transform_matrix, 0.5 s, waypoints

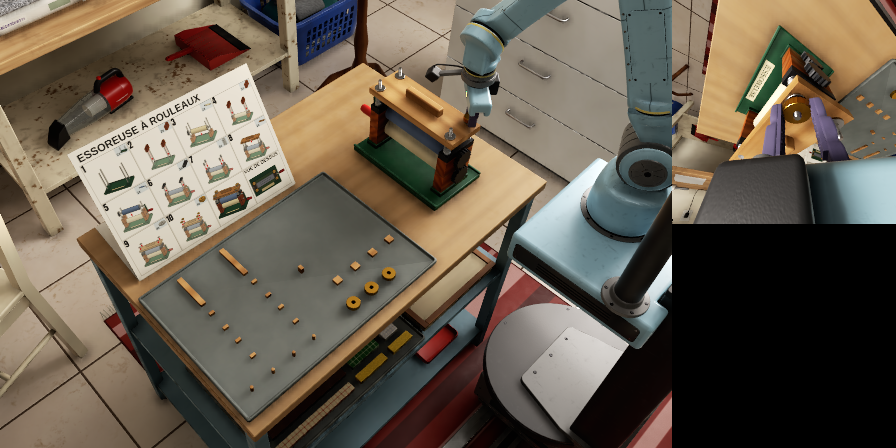R 406 102 208, 0 0 -100, -71 71 0, 26. Base. Camera -169 1056 1168, 45 -43 -78, -69 -72 0
matrix: -0.705 -0.709 -0.001 0.406 -0.709 0.705 -0.003 0.102 0.003 -0.001 -1.000 0.208; gripper: 0.026
base: 0.000 0.000 0.000

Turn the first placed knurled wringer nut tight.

matrix: -0.730 -0.684 0.000 0.406 -0.684 0.730 -0.001 0.103 0.001 -0.001 -1.000 0.209; gripper: 0.036
